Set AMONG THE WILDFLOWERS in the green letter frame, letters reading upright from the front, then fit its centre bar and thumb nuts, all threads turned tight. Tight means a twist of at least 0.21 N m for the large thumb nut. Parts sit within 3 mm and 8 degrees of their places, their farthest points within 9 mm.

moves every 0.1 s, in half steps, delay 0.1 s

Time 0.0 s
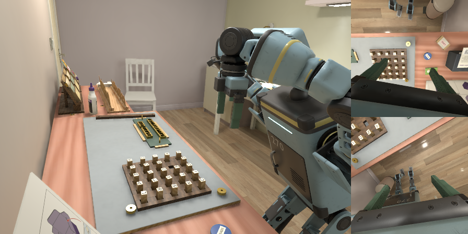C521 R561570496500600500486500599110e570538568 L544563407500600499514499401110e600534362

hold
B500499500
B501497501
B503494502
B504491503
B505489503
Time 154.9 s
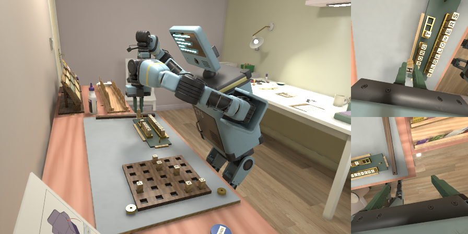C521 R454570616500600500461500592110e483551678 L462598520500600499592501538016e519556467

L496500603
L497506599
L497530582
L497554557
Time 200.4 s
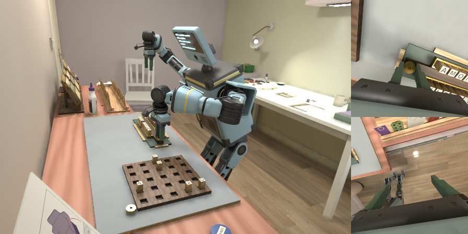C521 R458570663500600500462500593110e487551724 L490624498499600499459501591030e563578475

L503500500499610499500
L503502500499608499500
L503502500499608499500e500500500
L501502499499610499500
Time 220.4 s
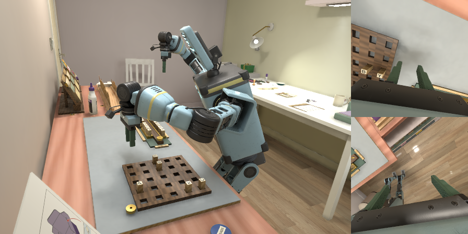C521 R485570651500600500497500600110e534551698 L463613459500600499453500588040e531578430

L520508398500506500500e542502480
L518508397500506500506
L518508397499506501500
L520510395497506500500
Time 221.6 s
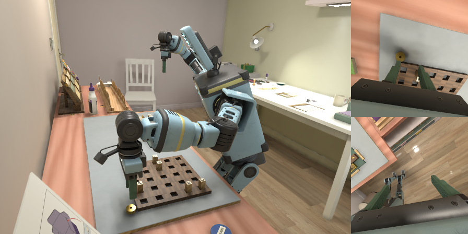C521 R485570651500600500497500600110e534551698 L475620392501600500464500593046e543581424

L501516484
L499506496
hold
hold
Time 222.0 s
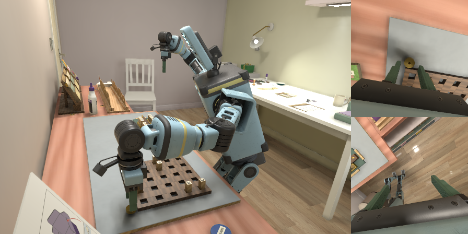C521 R485570651500600500497500600110e534551698 L476624387500600500464500593046e542582425

hold
hold
L500502500500490500500
L500506500500478500500
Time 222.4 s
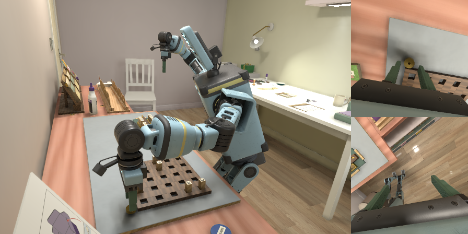C521 R485570651500600500497500600110e534551698 L476624387500600500463500593046e542582425

L499508499500470500500
L499508499500468500500
L500512500500478500500
L500516500500488500500
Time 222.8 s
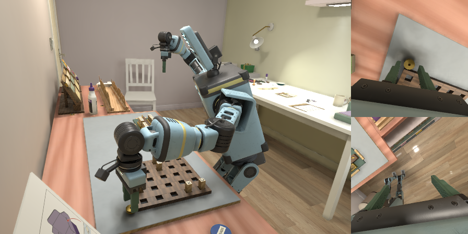C521 R485570651500600500497500600110e534551698 L476626387500600500445500583046e542583425

L500518500
L500518500
L500512500
hold
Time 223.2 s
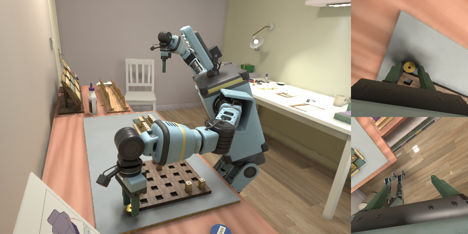C521 R485570651500600500497500600110e534551698 L476630387500600500442501581046e542584424

hold
L500500500500500500460
L500500500500500500460
L500500500500500500463
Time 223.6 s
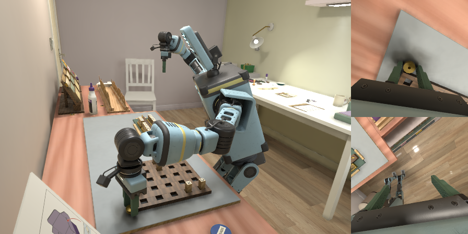C521 R485570651500600500497500600110e534551698 L476630387500600500442500581031e542584424

hold
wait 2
L500478500e499488501
L500452500e494478503
L499424504
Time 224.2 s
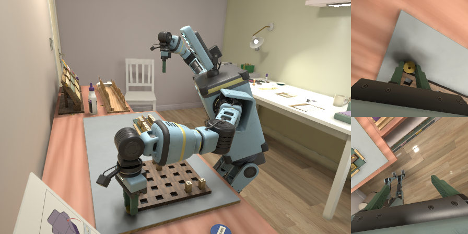C521 R485570651500600500497500600110e534551698 L476628387501600500442501581030e542583424

L499410513
L496414538
L493434569499498499500
L490464592499496499500
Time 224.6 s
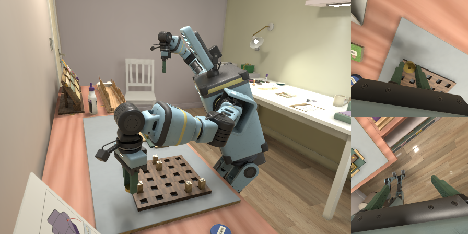C521 R485570651500600500497500600110e534551698 L475611391500600500442500581030e540577426

L489488605501494499500
L490500609504492499500
L492502610503492500500
L492502610503490500500e499498501
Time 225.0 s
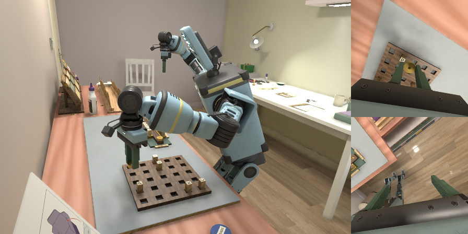C521 R485570651500600500497500600110e534551698 L473606412501600499438501579030e544578424

L490502612503488500500e489494506
L489502613501486499500e480494508
L489504610501484499500e473496510
L489500610503482500500e469492514
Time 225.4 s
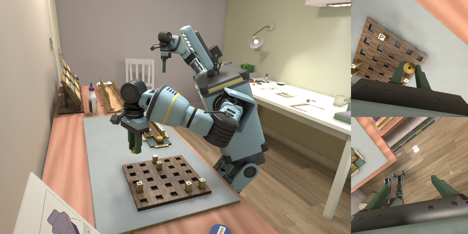C521 R485570651500600500497500600110e534551698 L472606436500600499432501573030e542577425

L490502612503482500500e465490516
L489502610501480499500e456488521
L489500610501478499500e452486525
L490500609500478500500e449484528
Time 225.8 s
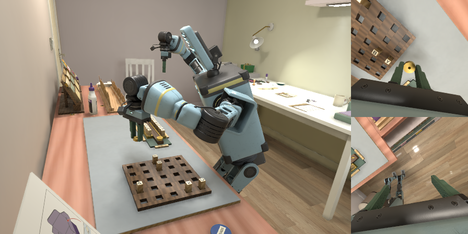C521 R486570651500600500497500600110e534551698 L469606460500600499422501563030e534575428

L490500609500478500500e446484531
L490500609500478500500e443484537
L490500609500478500500e442482544
L490500609500476500500e441480548
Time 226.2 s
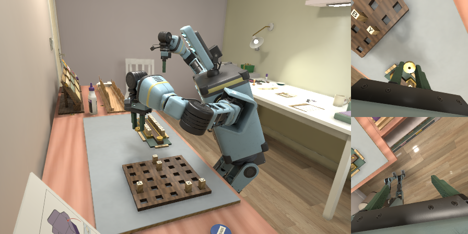C521 R485570651500600500497500600110e534551698 L467606484500600499413501549030e522572436

L490500609503476500500e442480555
L490500609501478501500e442482564
L489500607500478500500e442482566
L490500609500480500500e446482574
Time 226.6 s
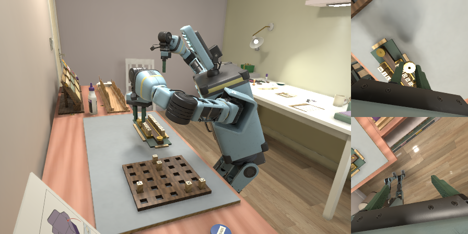C521 R485570651500600500497500600110e534551698 L465606505500600500406500535030e509567448

L490500609500482500500e449482576
L490500609500484500500e455484582
L489500607501486501500e459486583
L489500607501486501500e463488591
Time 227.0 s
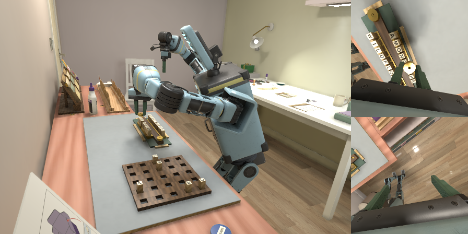C521 R485570651500600500497500600110e534551698 L463606532500600499402501520030e498564466

L492500607500488500500e469492593
L492504607500490500500e475494596
L492512605500492503500
L492534591500494503500
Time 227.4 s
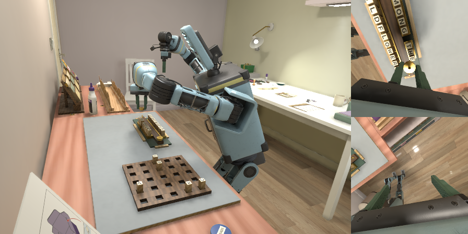C521 R485570651500600500497500600110e534551698 L461606556500600499401501511030e491562487

L493556569501496501500
L496560538
L497546514500498500500
L500526503500498500500
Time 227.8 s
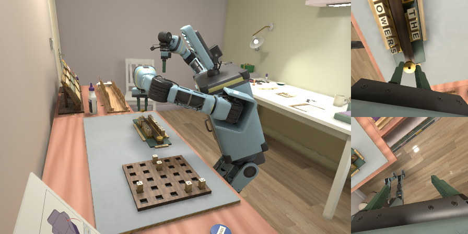C521 R485570651500600500497500600110e534551698 L459616572500600499400500507030e488566501

hold
hold
L499500499
hold
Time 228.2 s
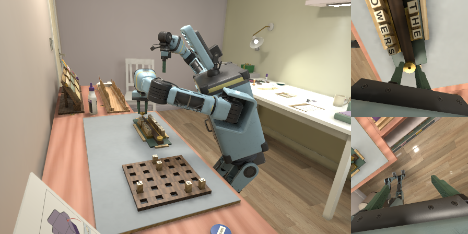C521 R485570651500600500497500600110e534551698 L459620572499600499400500506030e488568501

hold
hold
L500502500
L499506499
L499508499
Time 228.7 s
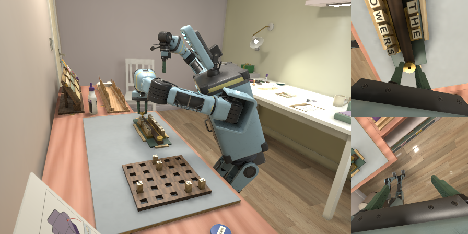C521 R485570651500600500497500600110e534551698 L459620572500600499400500506030e488568501

L500510500
L500510500
L500510500
L500508500
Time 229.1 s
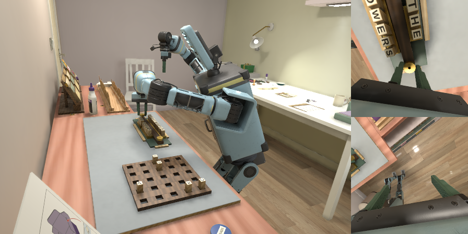C521 R485570651500600500497500600110e534551698 L459622572500600500400500506030e488569501

L500508500
L500510500
L500500500
hold
hold
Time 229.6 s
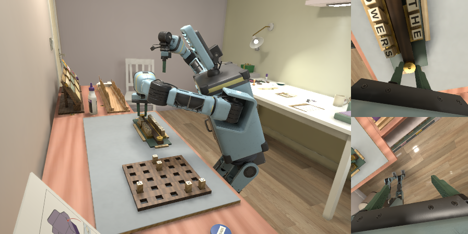C521 R486570651500600500497500600110e534551698 L459623572500600499400500506030e488569501

hold
hold
hold
L500500500500544500500
L500502500500590500500
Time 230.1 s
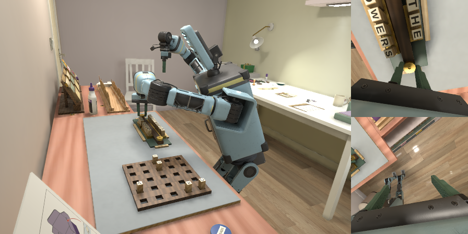C521 R485570651500600500497500600110e534551698 L459623572499600499401500510030e488569501

L500502500500606500500
L500502500500606500500
L501502501500606500500
L501502501500608500500
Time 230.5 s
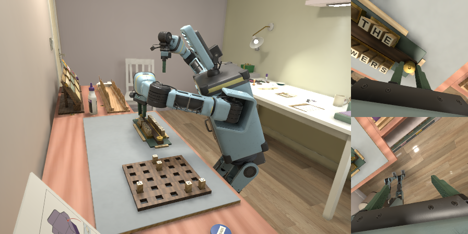C521 R485570651500600500497500600110e534551698 L459623572499600500437500578030e487572501

L501502501500606500500
L501502501500606500500
L501502501500608500500
L501502501500608500500
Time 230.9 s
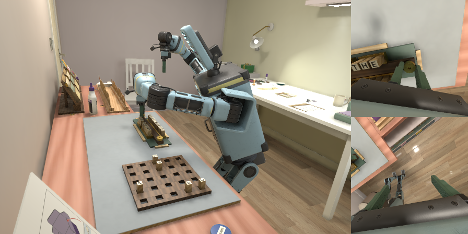C521 R485570651500600500497500600110e534551698 L459623572499600500513500599030e487574501

L501502501499606499500
L501502501499606499500
L501502501500608500500
L501502501500608500500
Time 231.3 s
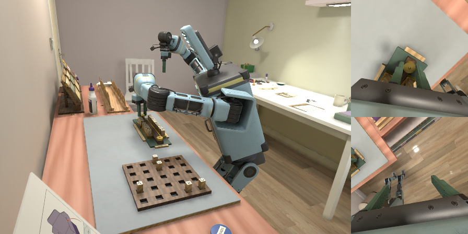C521 R485570651500600500497500600110e534551698 L459623572499600500580501559030e486576501

L501502501500606500500
L501502501500606500500e500500500
L501502501500606500500
L501502501500608500500
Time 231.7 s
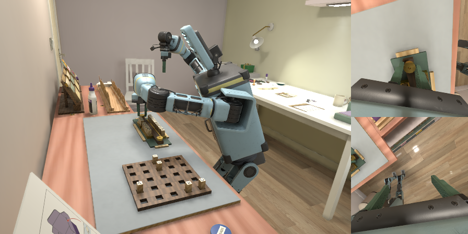C521 R485570651500600500497500600110e534551698 L459623572499600500599501483030e486577501

L501502501500608500500
L501502501500606500500
L501502501500606500500
L501502501500608500500
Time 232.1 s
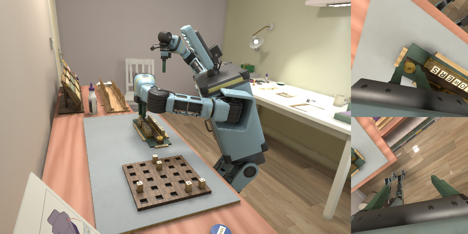C521 R485570651500600500497500600110e534551698 L459623572499600500556500417030e486578501

L501502501500608500500
L501502501500606500500
L501504501499606499500
L501504501499608499500
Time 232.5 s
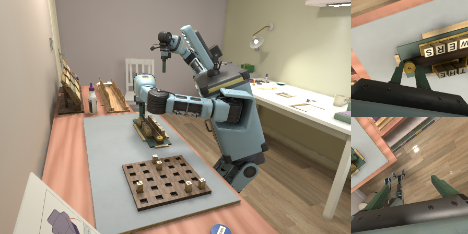C521 R485570651500600500497500600110e534551698 L459623572499600500489500401030e486579501

L501504501500608500500
L501504501500600500500
L501504501500562500500
L501504501500522500510
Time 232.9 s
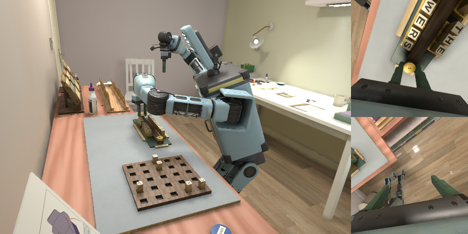C521 R485570651500600500497500600110e534551698 L459623572499600500418499442030e486580501

L501504501500502500509
hold
hold
L499498499500492500500
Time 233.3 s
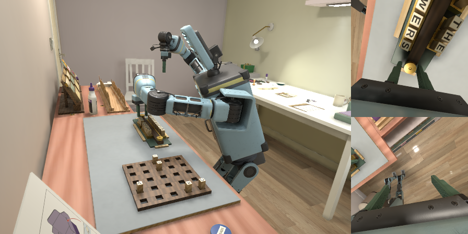C521 R485570651500600500497500600110e534551698 L459624572499600500416499445039e486580501

L499498499500454500500
L500500500500414500500
L500500500500396500500e500490500
L500500500500392500500
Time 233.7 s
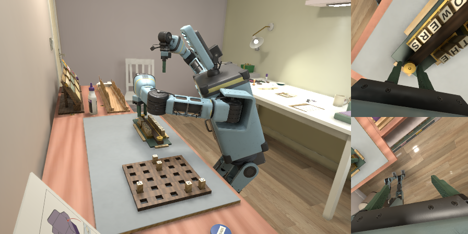C521 R485570651500600500497500600110e534551698 L459624572499600500447499415039e486580501

L500500500500390500500
L500500500500390500500
L500500500500390500500
L500500500500392500500
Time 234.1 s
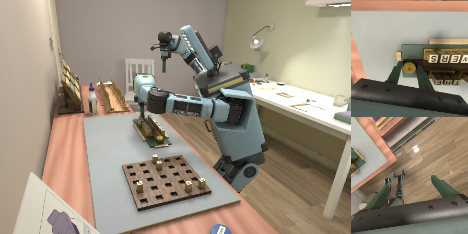C521 R485570651500600500497500600110e534551698 L459624572499600500527500404039e486578501

L500500500500392500500
L500500500500392500500
L500500500500390500500
L500500500500390500500
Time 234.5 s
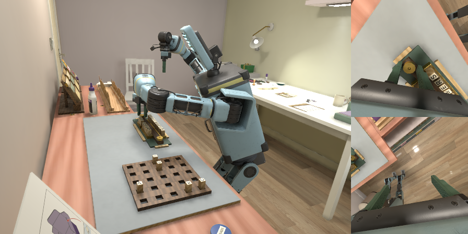C521 R485570651500600500497500600110e534551698 L459624572499600499589500454039e486578501

L500500500500392500500
L500500500500392500500
L500500500500392500500
L500500500500390500500
